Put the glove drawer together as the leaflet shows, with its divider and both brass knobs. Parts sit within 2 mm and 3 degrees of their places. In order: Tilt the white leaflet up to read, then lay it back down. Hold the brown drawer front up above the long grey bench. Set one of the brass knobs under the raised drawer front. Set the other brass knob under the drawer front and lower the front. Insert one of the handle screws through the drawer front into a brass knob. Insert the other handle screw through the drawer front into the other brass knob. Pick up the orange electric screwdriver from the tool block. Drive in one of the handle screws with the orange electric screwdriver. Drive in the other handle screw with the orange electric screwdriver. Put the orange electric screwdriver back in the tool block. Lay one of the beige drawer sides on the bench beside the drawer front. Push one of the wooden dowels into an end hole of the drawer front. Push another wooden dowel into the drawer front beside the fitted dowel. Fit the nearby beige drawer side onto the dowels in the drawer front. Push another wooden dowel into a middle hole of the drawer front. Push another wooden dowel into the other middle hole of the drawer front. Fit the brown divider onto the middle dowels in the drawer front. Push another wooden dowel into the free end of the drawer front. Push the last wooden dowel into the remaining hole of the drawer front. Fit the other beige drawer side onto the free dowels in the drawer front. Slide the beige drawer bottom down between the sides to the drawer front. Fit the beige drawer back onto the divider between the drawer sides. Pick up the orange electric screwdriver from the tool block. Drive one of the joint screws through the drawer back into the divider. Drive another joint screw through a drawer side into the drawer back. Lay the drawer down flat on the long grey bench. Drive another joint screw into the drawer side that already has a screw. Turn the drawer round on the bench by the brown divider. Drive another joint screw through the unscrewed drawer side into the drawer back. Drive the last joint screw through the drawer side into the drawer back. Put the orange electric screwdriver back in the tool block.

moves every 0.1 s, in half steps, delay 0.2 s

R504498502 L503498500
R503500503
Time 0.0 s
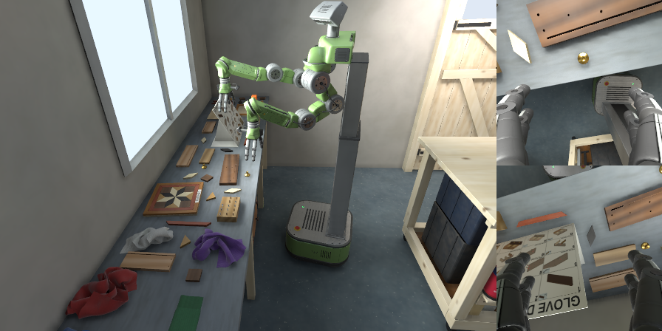C531 R460655692500600500468500405126t518426647i518574647m482574647r482426647e535608703 L500686596500600500532500595126t518574647i518426647m482426647r482574647e569651617

R501502510504498502500
R496508523510496505500 L503498503
R492514538515492508500
R487518553522490509500
R484520567529486511500
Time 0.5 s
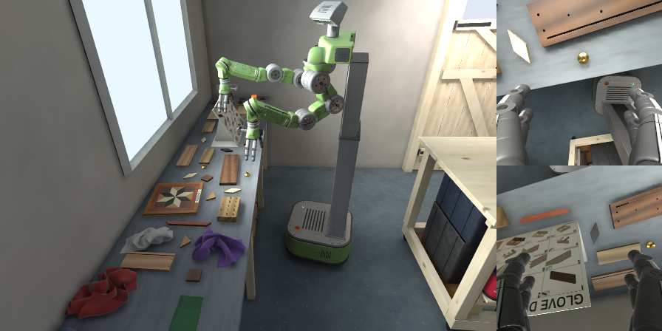C531 R459656695498600505470504405126t518426647i518574647m482574647r482426647e535609703 L500686596500600500532500595126t518574647i518426647m482426647r482574647e569651617

R480520581538484514500
R479518594545480513500
R478510605553478513500e511554506
R481500617562474510500
R485488621569472506500
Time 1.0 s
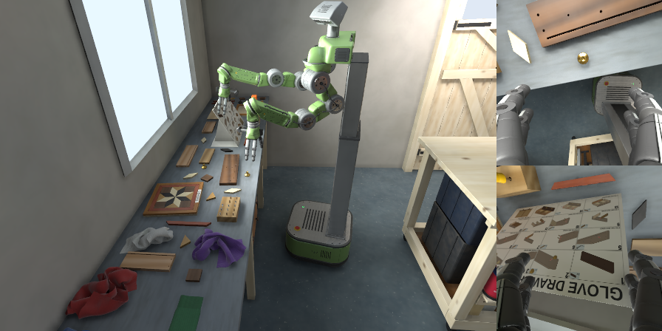C531 R452661716486593534482531407126t518426647i518574647m482574647r482426647e537616704 L500686596500600500532500595126t518574647i518426647m482426647r482574647e569651617

R488468621576470502500
R495454617585468497500
R502436608594468492500
R511418588602470483500
R519402564607474476500
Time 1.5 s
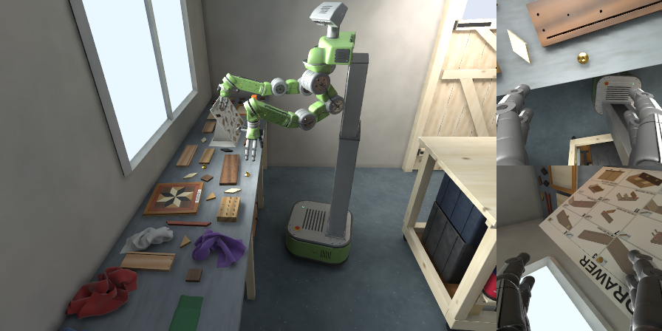C531 R448653747468555578503582443126t518426647i518574647m482575646r482426647e543632706 L500686596500600500532500595126t518574647i518426647m482426647r482574647e569651617

R527392535614478470500
R535390503620484461500
R541396467626490453500
R542410436632496448500
R529432402633502441500
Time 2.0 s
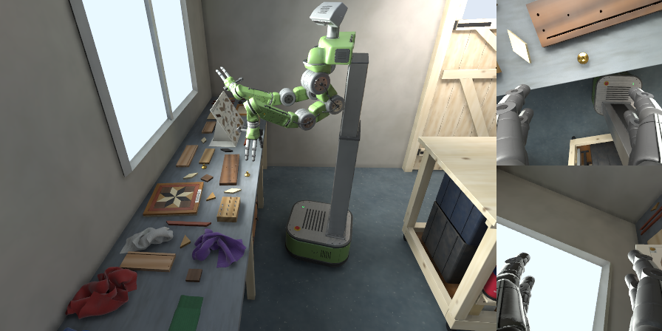C531 R453625757454480586533587538126t518426647i518574647m482574647r482426647e557649709 L500686596500600500532500595126t518574647i518426647m482426647r482574647e569651617

R486454368629504433500
R431476339621504430500
R398498321618500430500
R395518313619498434500
R411538326622496440500
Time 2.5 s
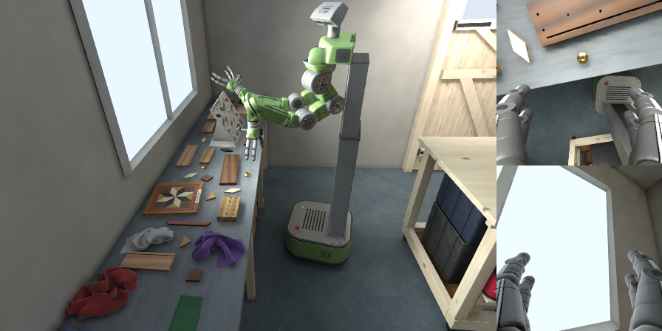C531 R448611724427442536555481581126t518426647i518574647m482574647r482426647e570658710 L500686596500600500532500595126t518574647i518426647m482426647r482574647e569651617

R429550378616496446500
R442558464606498450500
R452558548595502452500e473488536
R463562604586504455500e476476550 L503498503
R479558624579498456500
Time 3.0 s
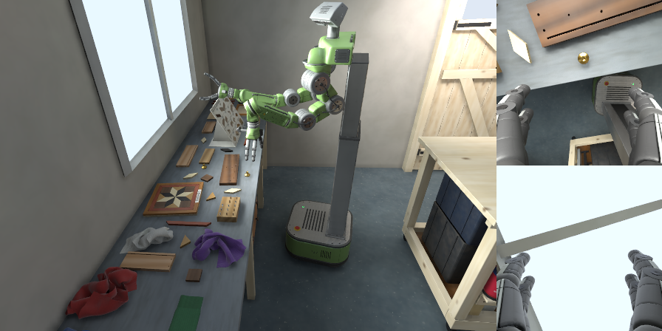C531 R426624695404475490523404517126t518426647i518574647m482574647r482426647e563650708 L500686596500600500532500595126t518574647i518426647m482426647r482574647e569651617

R499564636575496457500
R517558638572492457500
R535560637568488455500
R552554637564484457500
R565548639562482458500
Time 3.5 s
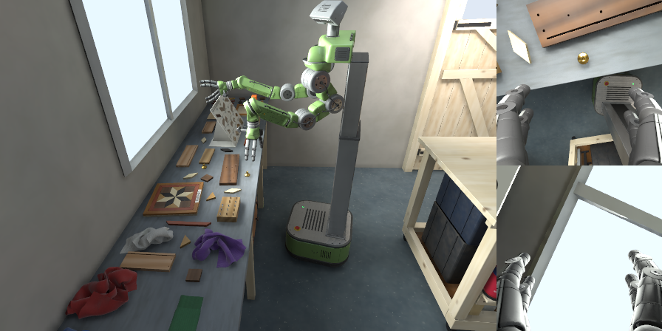C531 R423642728403521486488414450126t518426647i518574647m482574647r482426647e559646722 L500686596500600500532500595126t518574647i518426647m482426647r482574647e569651617

R580542641559480458500
R593538643555478459500
R605524641551476461500t500497499
R612520634545476460500
R616514624541476462500
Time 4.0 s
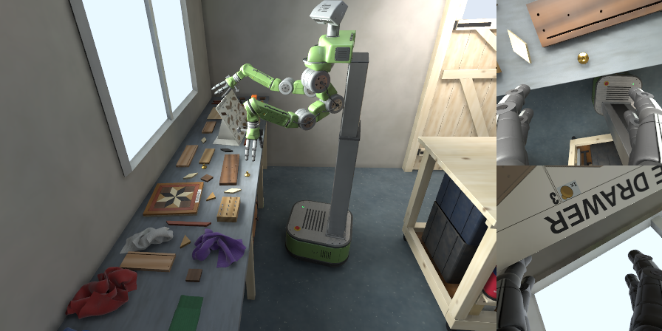C531 R443653764420559492479459411126t518428647i518574647m482574647r482426647e560640737 L500686596500600500532500595126t518574647i518426647m482426647r482574647e569651617

R620510613537476463500t501498499
R618504603532478467500
R616500591528478468500
R611498580525478468500t500501500
R603494568521480470500
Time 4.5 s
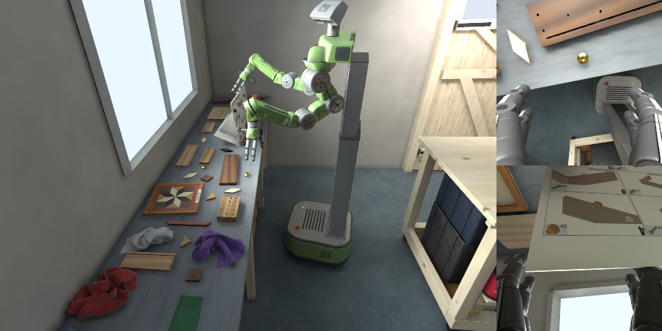C531 R474657795443582502492497400126t519424646i518574647m482574647r482426647e566634749 L500686596500600500532500595126t518574647i518426647m482426647r482574647e569651617

R594494560516482474500
R586492551513484476500
R576492543511486479500
R565492535508488482500
R553492524506490486500
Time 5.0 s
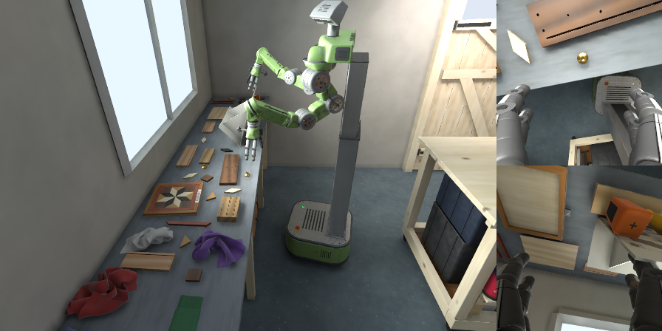C531 R499657812463593508511512401126t519426646i518574647m482574647r482426647e571629756 L500686596500600500532500595126t518574647i518426647m482426647r482574647e569651617

R539494515506492489500
R525496509
R513498505502498496500
hold
hold
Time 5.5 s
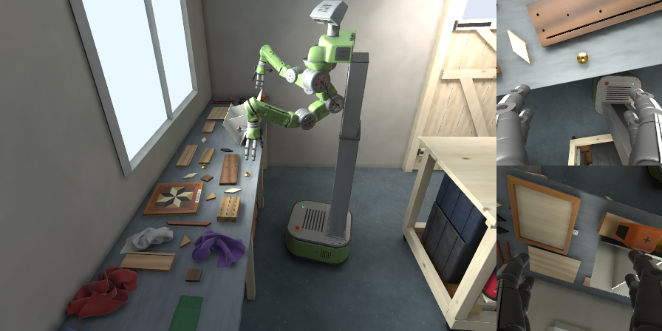C531 R510656818471595509519515403126t519426646i518574647m482574647r482426647e574627758 L500686596500600500532500595126t518574647i518426647m482426647r482574647e569651617

hold
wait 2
R503498497
R504498496
Rm500502499
hold
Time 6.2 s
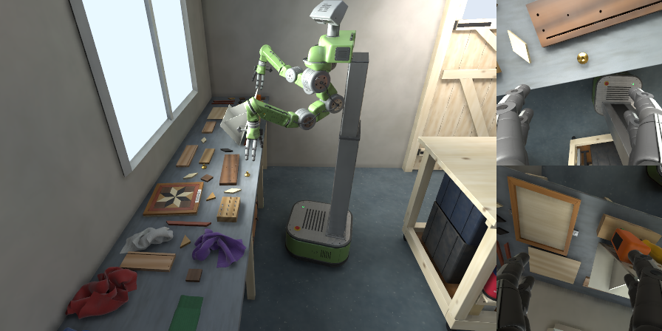C531 R510656818472596509519515403126t519426646i518574647m482573647r482426647e574626758 L500686596500600500532500595126t518574647i518426647m482426647r482574647e569651617

hold
Rm500503499
L503500497499502501500
Rm500503499 L502502493497504500500
Rm500503499 L502502487493510498500
L499504482487516498500
L498504477484520498500
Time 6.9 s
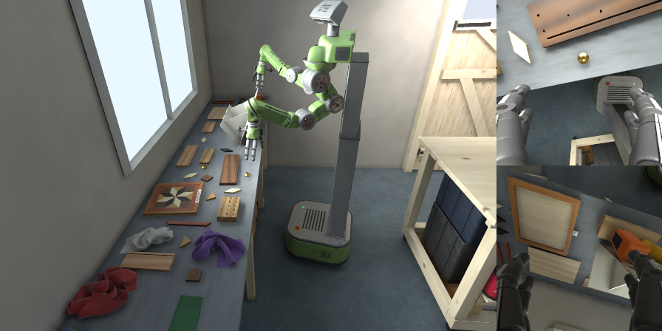C531 R510656818472596509519515403126t519426646i518574647m482574647r482426647e574627758 L500686596500600499534501594126t518574647i518426647m482426647r482574647e569651617

L498504472482526498500
L495502466477530496500
L491500462473536495500
L486498459468540495500e497504503
L480494456463546493500e498504504
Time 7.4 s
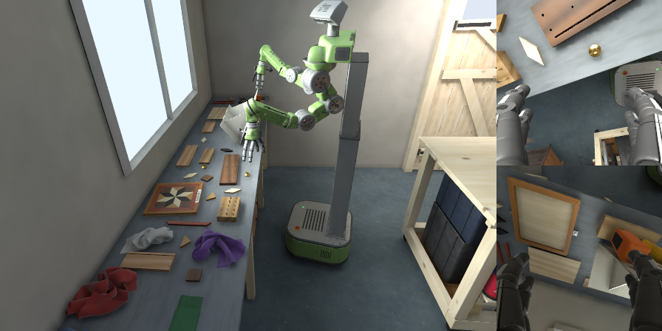C531 R510656818472596509519515403126t519426646i518574647m482574647r482426647e574626758 L499687589501599484552513585126t518574647i518426647m482426647r482574647e569652617

L475490455462550492500e498506504
L467484454459554489500
Rm500501499 L459474456455558487500
L449466460449562487500
L440460468445564486500
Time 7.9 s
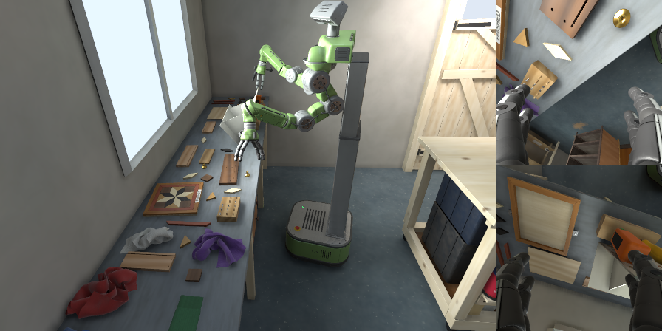C531 R510656818472596509519515403126t519426646i518574647m482575647r482426647e574627758 L493685577495589455582529549126t518574647i518426647m482426647r482574647e568654618

L433452478441566481500
L422442490437568480500
L413434507433570478500
Rm500501500 L409428525427572478500
L407424544422572475500
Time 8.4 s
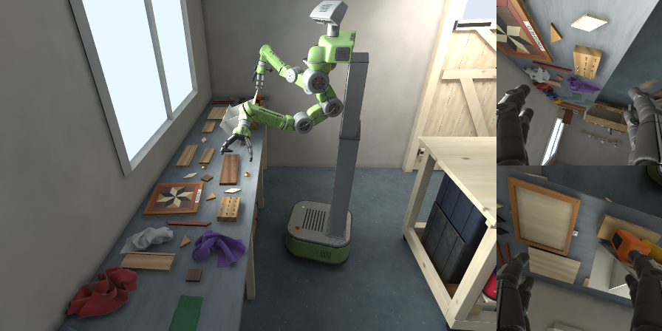C531 R510656818472596510519515403126t519426646i518574647m482574646r482426647e574627758 L475673569472561426596521481126t518574647i518426647m482426647r482574647e567657619

L406424561415570473500
L411426572403568467500
Re499498501 L418432577391564460500e500516503
L431446570378554452500
L445462552374540448500
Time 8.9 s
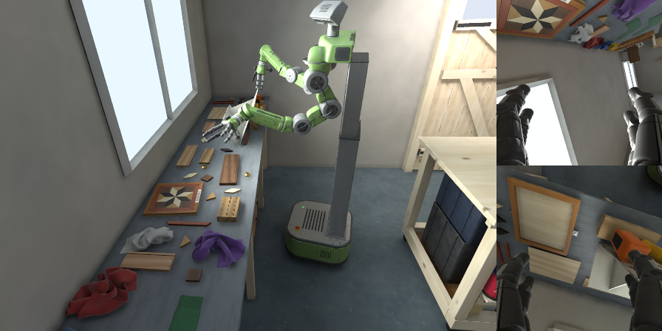C531 R510656818472596509519515403126t519426646i518574647m482574646r482426647e574627758 L450653582434518427564463433126t518574647i518426647m482426647r482574647e566660621

L460478527373524446500
R503498497 L469490508374514448500
L475500496374506451500
L476500495375502455500
L475500499374502456500
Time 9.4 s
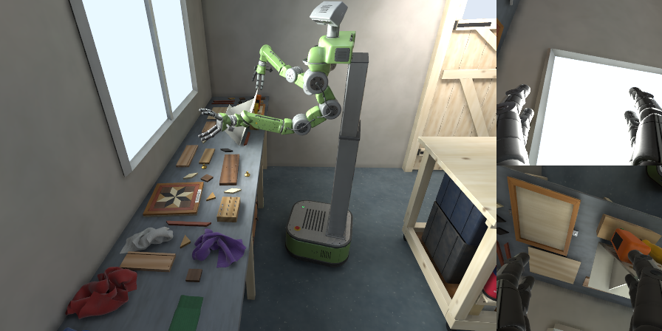C531 R510656818472596509519515403126t519426646i518574647m482574647r482426647e574626758 L435643594413488452512401504126t518574647i518426647m482426647r482574647e566660621

L473498509371504459500
L470498523365506465500
L468500541358512469500
L466504557354518473500
L470512567355522480500
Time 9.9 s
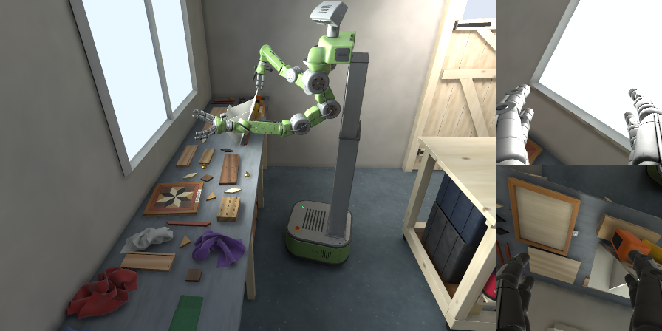C531 R510656818472596509519515403126t519426646i518574647m482574647r482426647e574626758 L427643597405478476484466593126t518574647i518426647m482426647r482574647e563659619

L475522570358526486500
L484532565364530490500
L491542555372534492500
L500552541379536491500
L506560527386536492500
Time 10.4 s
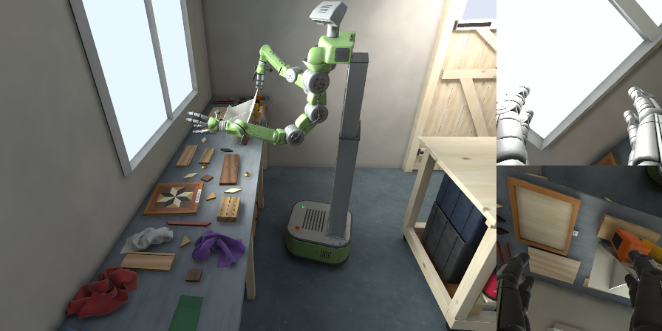C531 R510656818472596509519515403126t519426646i518574647m482574647r482426647e574626758 L419649615402493517504582557126t518574647i518426647m482426647r482574647e554674616

L511564512391538492500
L514566498398540491500
L519564485404540491500
L525562477411540490500
L528556468421538489500
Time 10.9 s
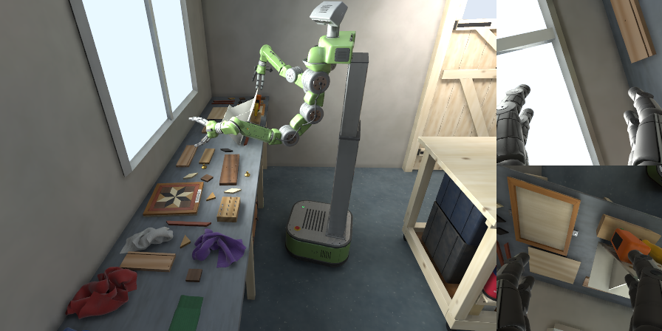C531 R510656818472596509519515403126t519426646i518574647m482574647r482426647e574626758 L420666621412530538512589457126t518574647i518426647m482426647r482574647e547672613

L531550463428536488500
L531542460435536487500
L528536460444534487500
L527530458452530487500
L527524461458526487500
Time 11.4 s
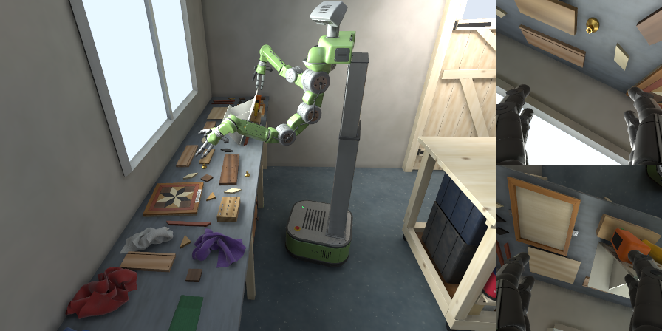C531 R510656818472596509519515403126t519426646i518574647m482574647r482426647e574626758 L427682613429563532493539408126t518574647i518426647m482426647r482574647e542669610

L525518465465522489500
L522514471471520489500
L518510478478516491500
L512506483485510492500
L509504489490506495500
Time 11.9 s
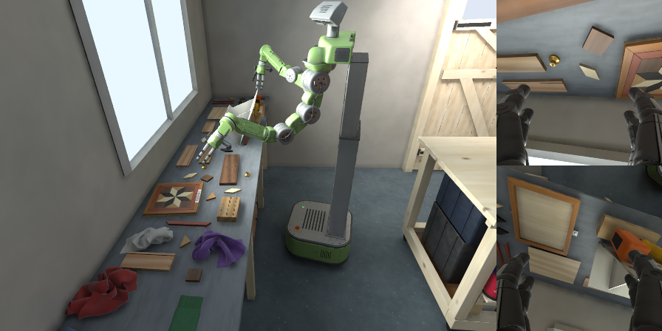C531 R510656818472596509519515403126t519426646i518574647m482574647r482426647e574626758 L434689603443579521473506404126t518574647i518426647m482426647r482574647e540667609

hold
hold
hold
hold
hold
L504498499
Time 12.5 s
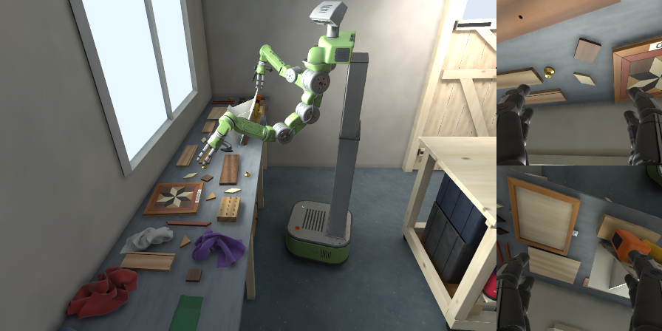C531 R510656818472596509519515403126t519426646i518574647m482574647r482426647e574626758 L436690601447583518468500405126t518574647i518426647m482426647r482574647e539666608

hold
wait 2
R492498494
R480498491500500497500
R475498488500500494500
R475496488500500494500
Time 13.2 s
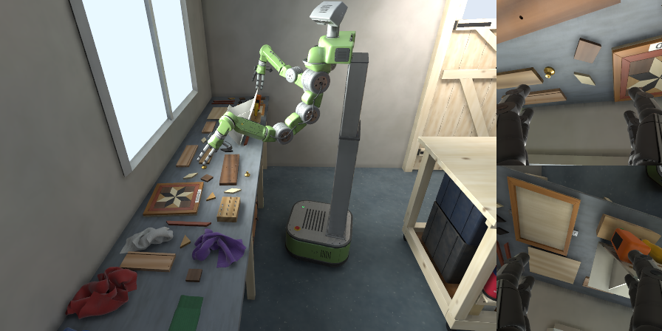C531 R509656817472596509519515403126t519426646i518574647m482574647r482426647e574626758 L436690601447583518468500405126t518574647i518426647m482426647r482574647e539666608

R476498487
R478496488500498497500
R478496494499498496500
R479494501500500494500
R480494502m500499500
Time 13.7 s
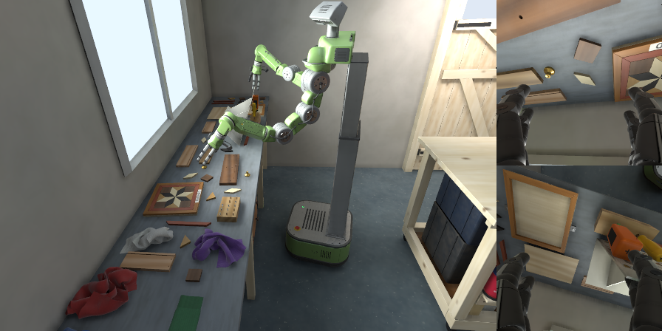C531 R502656814476597509520514403126t519426646i518574647m482574646r482426647e568623758 L436690601447583518468500405126t518574647i518426647m482426647r482574647e539666608

R479494501500500497500
R479494501499500496500
R479494501500500494500
R479494501
R479496501500500497500
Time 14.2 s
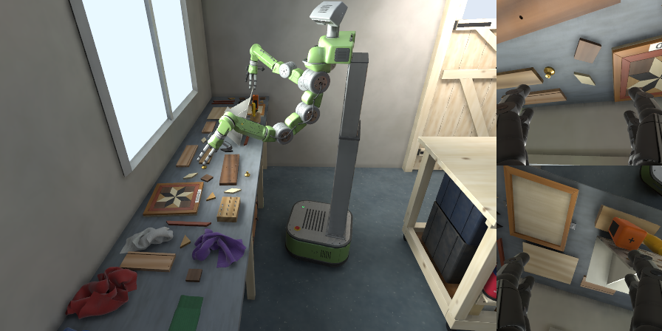C531 R496655815481598508520512403126t519426646i518574647m482574646r482426647e563618760 L436690600447583518468500405126t518574647i518426647m482426647r482574647e539666608

R480496502499500496500
R482496501
R489496500501500499500
hold
hold
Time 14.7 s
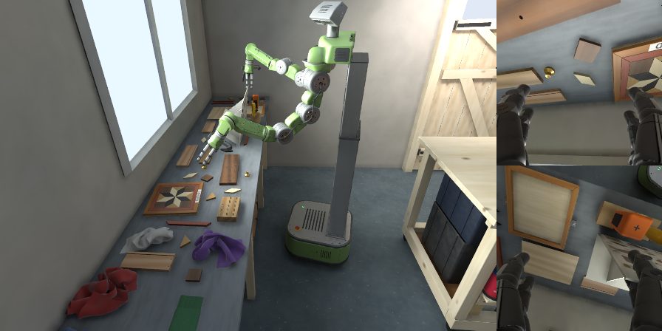C531 R490654815485599508521511403126t519426646i518574647m482574646r482426647e557612762 L436690600447583518468500405126t518574647i518426647m482426647r482574647e539666608

R504498499500500500500
hold
hold
R504500499
R508498500 B501500501
